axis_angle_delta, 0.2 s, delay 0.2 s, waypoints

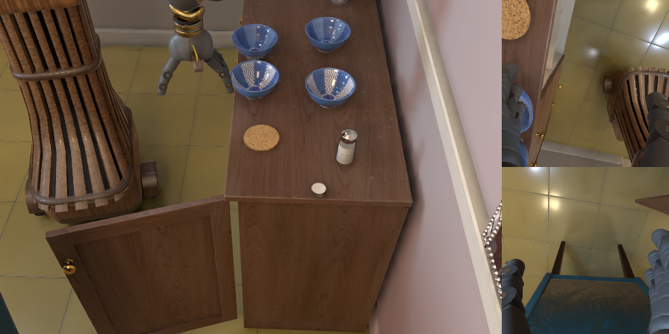R 579 -237 327, 0 0 -100, 0 100 0, 126, tips 0 -75 145, 23 74 147, 0 74 147, -23 74 147. L 372 391 443, 0 0 -100, 0 -100 0, 126, tips 0 76 145, 23 -74 147, 0 -74 147, -23 -74 147. Camera 1303 355 1236, -64 11 -76, 18 98 -1

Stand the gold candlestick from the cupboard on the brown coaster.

right position: 0.0 0.0 -0.1
left position: 0.6 -1.9 -3.6; rotation: -0.21 -0.96 -0.20 6.8; gripper: 10.2; thumb: 0.0 -1.5 0.1; index: 0.0 1.7 0.1; middle: 0.0 1.7 0.1; ring: 0.0 1.7 0.1
